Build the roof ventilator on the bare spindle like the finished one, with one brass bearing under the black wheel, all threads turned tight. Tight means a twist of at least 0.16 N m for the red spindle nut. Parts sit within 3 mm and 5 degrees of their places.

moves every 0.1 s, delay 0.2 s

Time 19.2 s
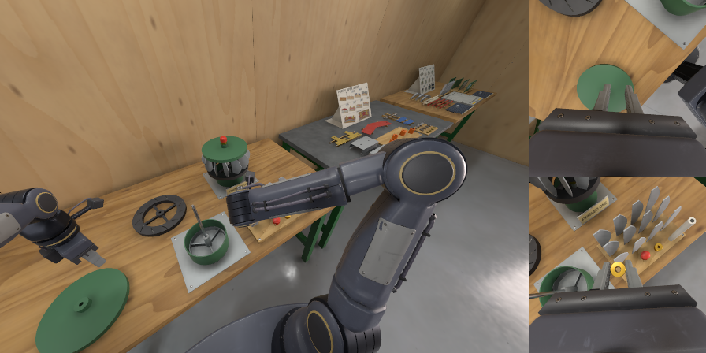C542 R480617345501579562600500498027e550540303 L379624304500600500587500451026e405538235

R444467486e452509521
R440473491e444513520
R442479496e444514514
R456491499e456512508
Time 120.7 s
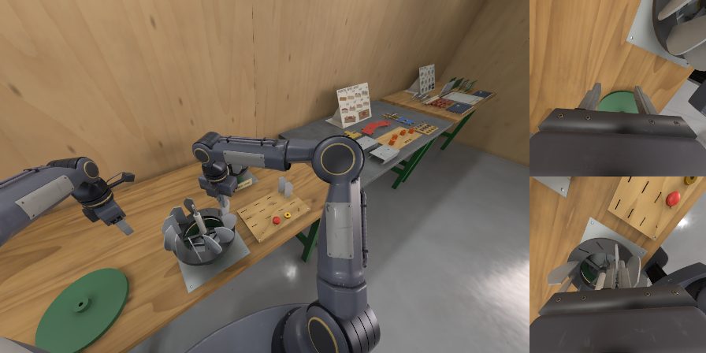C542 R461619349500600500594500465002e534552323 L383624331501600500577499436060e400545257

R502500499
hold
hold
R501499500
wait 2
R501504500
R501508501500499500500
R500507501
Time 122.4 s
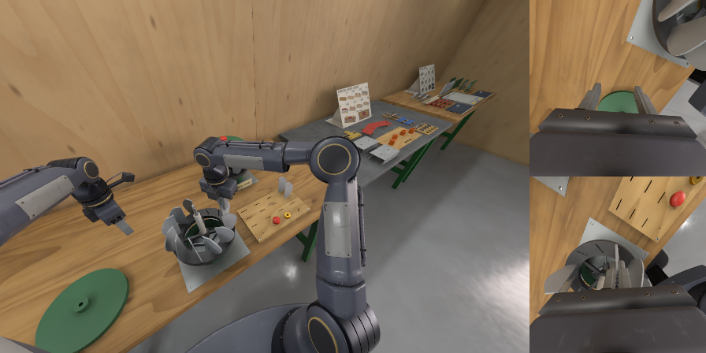C542 R460624350500600500594500466002e533553324 L383624331501600500577499436060e400545257

R501501500
hold
hold
hold
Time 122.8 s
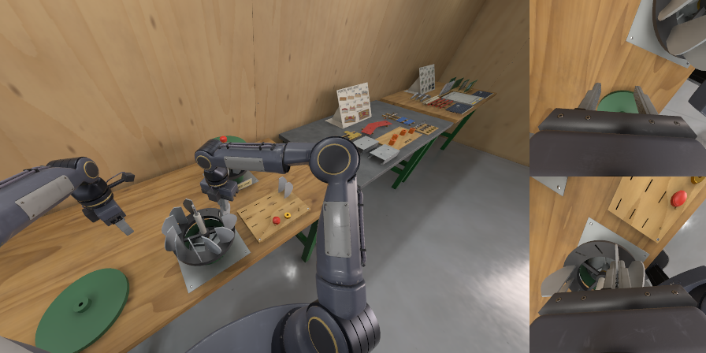C542 R460625350500600500594500466002e533554324 L383624331501600500577499436060e400545257

R503499496501505500500
R506499492501510500500
R508499487501516500500
R509499483500522500500
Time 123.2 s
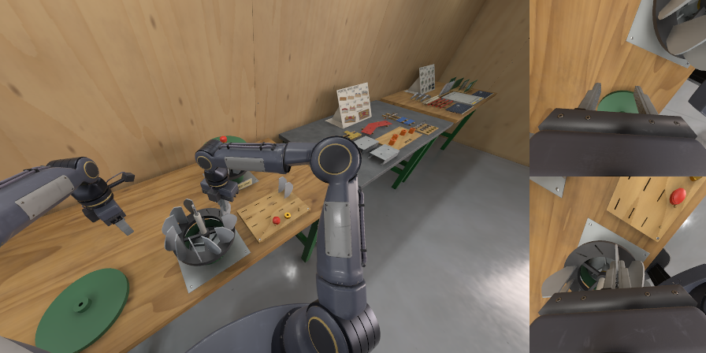C542 R461625349500600501591500460002e534552323 L383624331501600500577499436060e400545257

R509499480500525500500e507491489
R507500480500525500500
R505500484499520500500
R503499489500514500518
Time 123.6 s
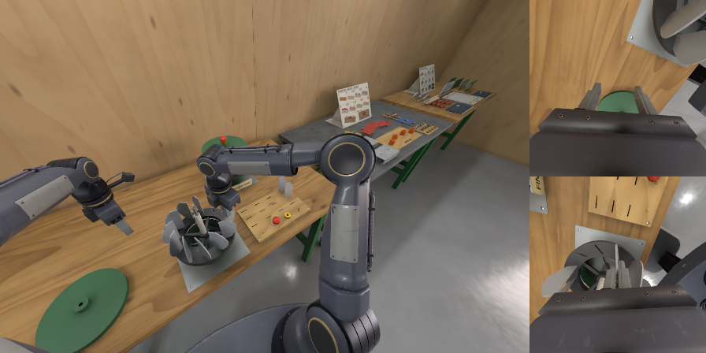C542 R464625342500600501573500432002e537548318 L383624331501600500577499436060e400545257

R502499493500507500500
hold
hold
hold
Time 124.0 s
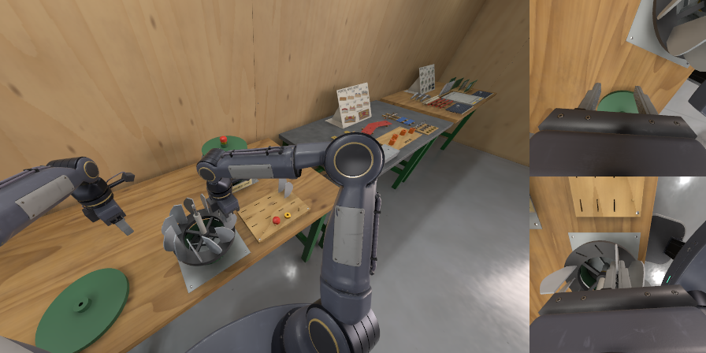C542 R465625339500600500564500423009e537546316 L383624331501600500577499436060e400545257

hold
hold
hold
hold
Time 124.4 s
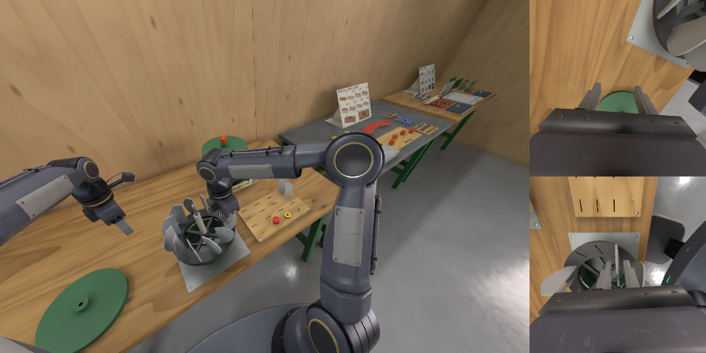C542 R465625339500600500564500423020e537546316 L383624331501600500577499436060e400545257

hold
hold
R512499509
R525498520
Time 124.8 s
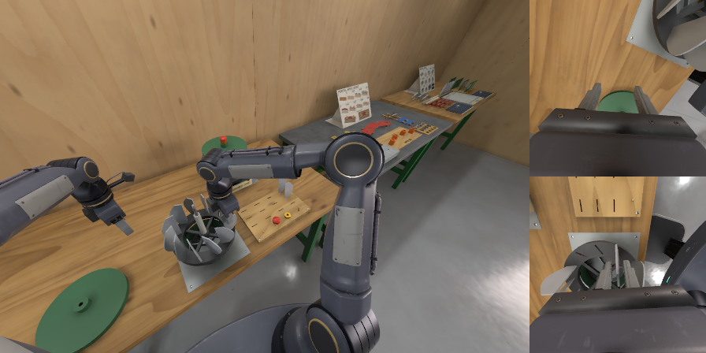C542 R465625339500600500564500423020e537546316 L383624331501600500577499436060e400545257

R538499533
R545502541500501500500
R547509547500502500500e522508506
R545515549500503500500e518512512
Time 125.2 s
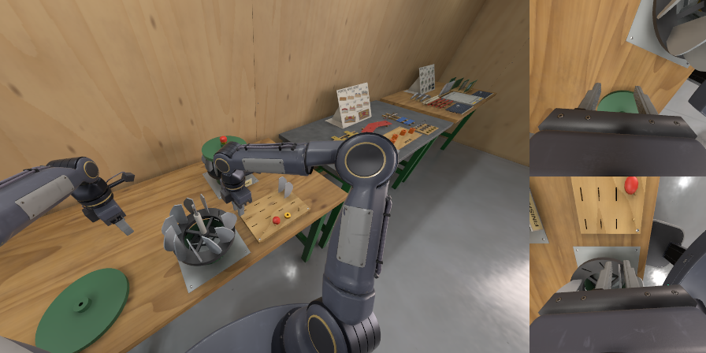C542 R479625351500600500563500423020e545546315 L383624331501600500577499436060e400545257

R543519549500504500500e514515515
R542519549500504500500
R544520550501504500500
R544519548501503500500
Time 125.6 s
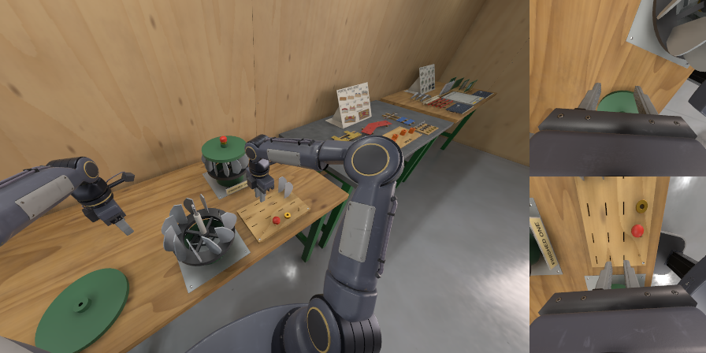C542 R497632372500600499559500419020e552552320 L383624331501600500577499436060e400545257

R547521545
R548522540e513523518
R541519530e512520514
R531514521501501500480e509515510
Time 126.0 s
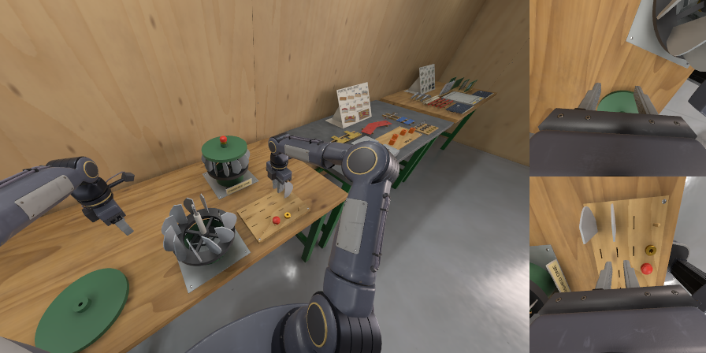C542 R516641391500600500557500418020e556560327 L383624331501600500577499436060e400545257

R516507510
hold
hold
hold
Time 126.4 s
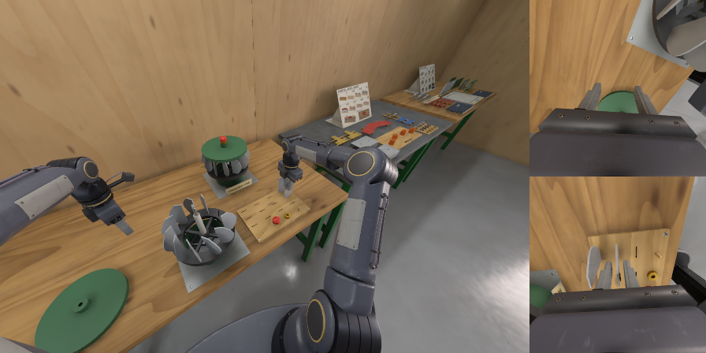C542 R524645396500600500556500417013e559564329 L383624331501600500577499436060e400545256

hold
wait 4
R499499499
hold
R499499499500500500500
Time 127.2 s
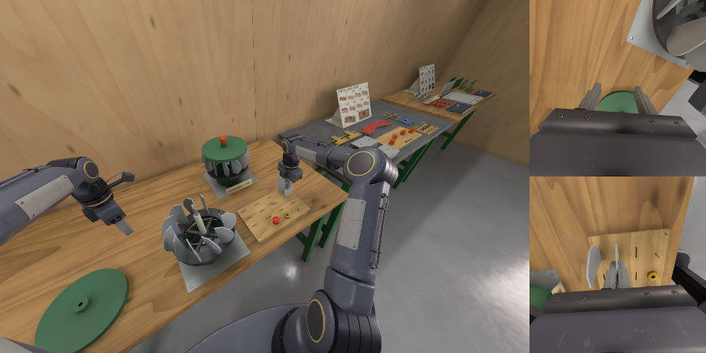C542 R524645396500600500556500417002e559564329 L383624331501600500577499436060e400545257

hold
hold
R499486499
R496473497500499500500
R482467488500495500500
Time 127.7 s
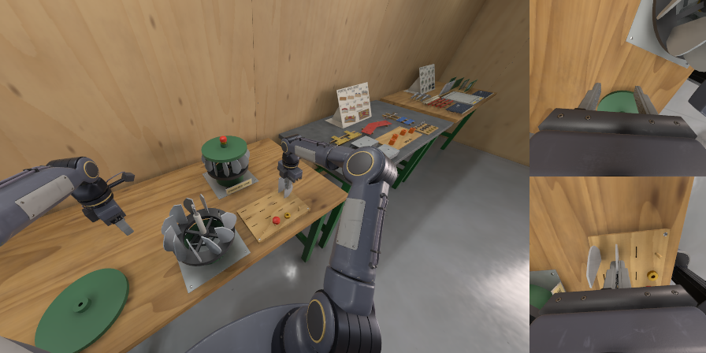C542 R524645396501600500556500417002e558563329 L383624331501600500577499436060e400545257

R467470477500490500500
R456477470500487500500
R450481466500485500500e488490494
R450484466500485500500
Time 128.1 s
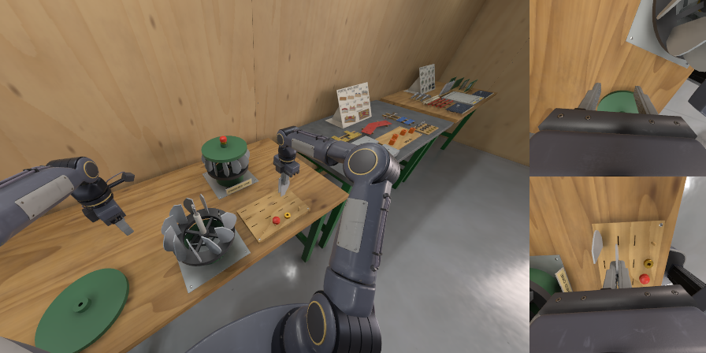C542 R514633390500600500564500423003e555557325 L383624331501600500577499436060e400545257

R450485466499485500500
R450485466499486500500
R449485465500485500500
R449485465500485501500e478498502
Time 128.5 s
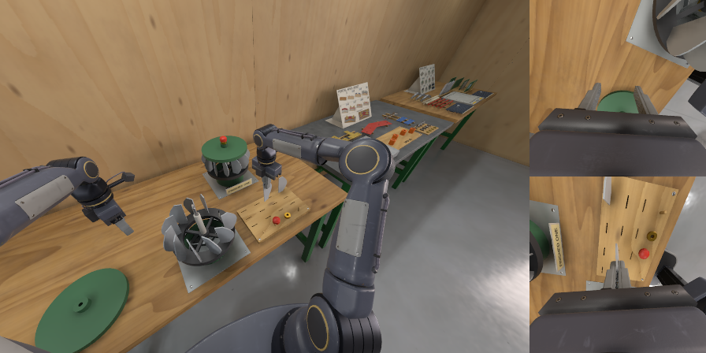C542 R493626377501600500579500439002e548554323 L383624331501600500577499436060e400545257

R450485465500485501500e476501503
R453487465500486500500e475501502
R456489462500488500500
R470496465500493500500
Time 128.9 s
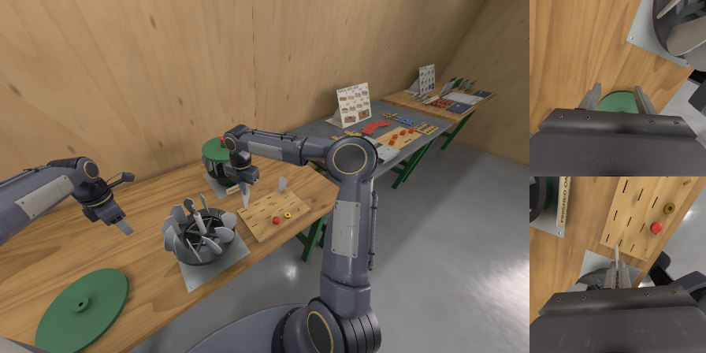C542 R475621365500600500589500455002e541553324 L383624331501600500577499436060e400545257

R484501471
R495502483
hold
hold
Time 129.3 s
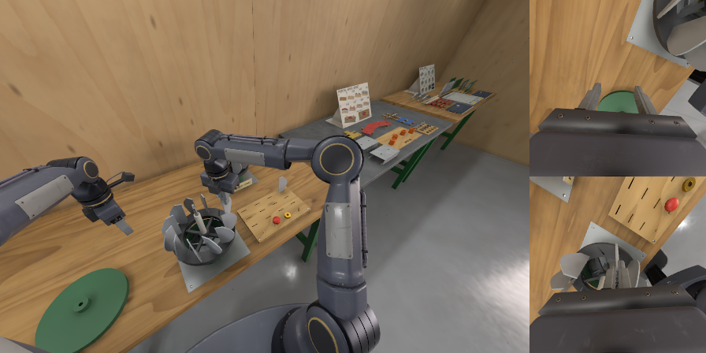C542 R461619350501600501594500465002e534551322 L383624331501600500577499436060e400545257

hold
hold
hold
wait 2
R502505500501499500500
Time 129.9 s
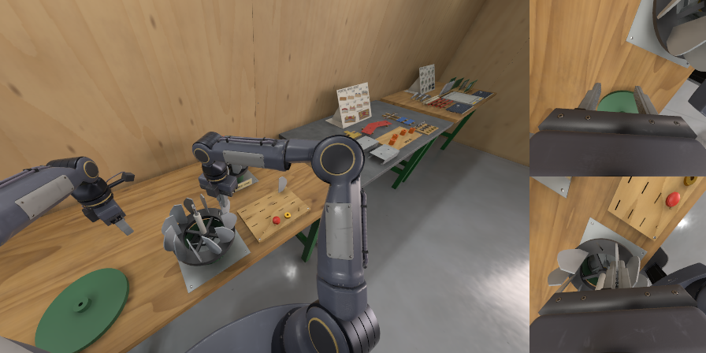C542 R461619350500600500594500465002e534551322 L383624331501600500577499436060e400545257

R502509500
R500508500501499500500
R498504499
R497503499
R497504499
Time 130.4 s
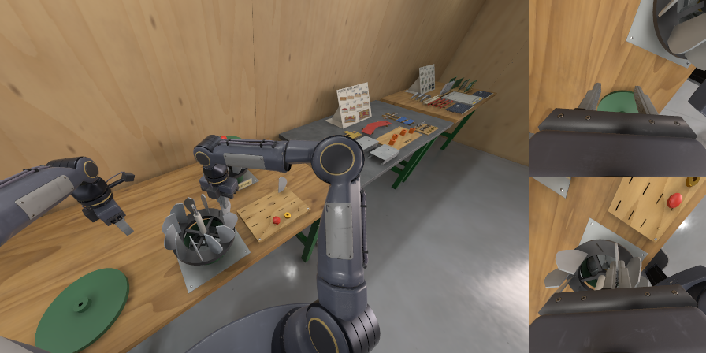C542 R461621350501600501594500466002e533552323 L383624331501600500577499436060e400545257

R499505499
R501508499
R502511499
R502513498
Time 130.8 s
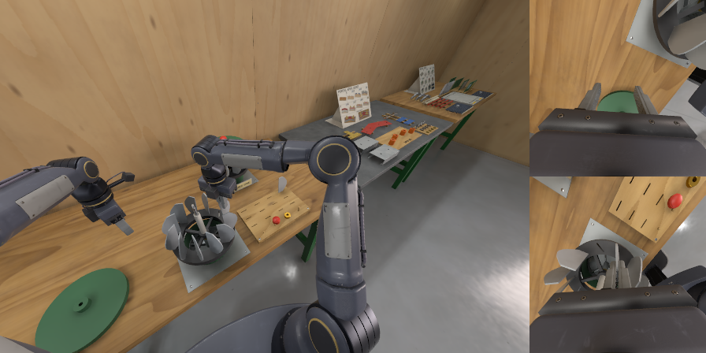C542 R460622350501600502594499466002e533552323 L383624331501600500577499436060e400545257

hold
R501513499
R501513499
hold
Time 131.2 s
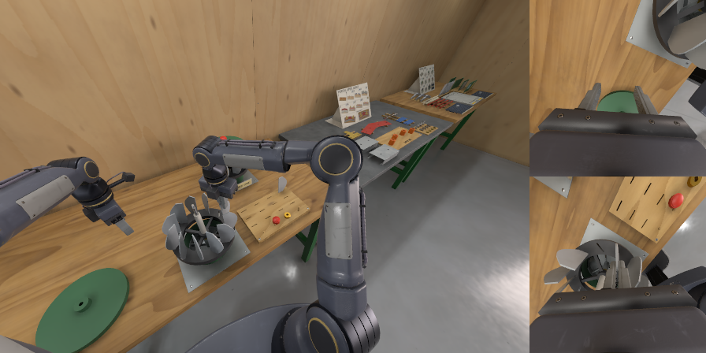C542 R460622350500600502594501466002e533552323 L383624331501600500577499436060e400546258

hold
hold
R504501496501505499500
R506501492500510499500
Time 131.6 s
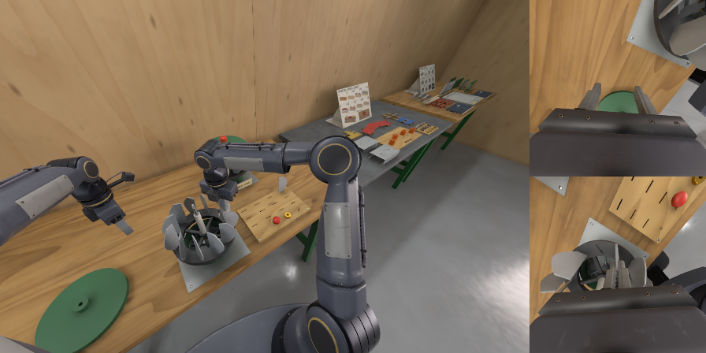C542 R460625350500600501594500466002e533552323 L383624331501600500577499436060e400545257

R508501487500517499500
R510501482500522499500e506492491
R509501479500526499500
R507501480499525500500
